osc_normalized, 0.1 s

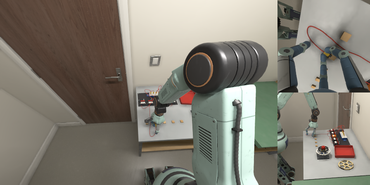R 322 62 18, -16 2 -99, 98 -13 -16, 33, tips 0 -49 147, 11 5 147, -11 6 147. Base. Camera 51 205 688, 67 -4 -74, -6 -100 0

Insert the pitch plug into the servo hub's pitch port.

[-0.007, -0.006, 0.004, 0.004, 0.056, 0.042, 0.75, 0.000, 0.000, 0.000, 0.000, 0.000, 0.000, 0.000, 0.000, 0.000, 0.000, 0.000, 0.000]
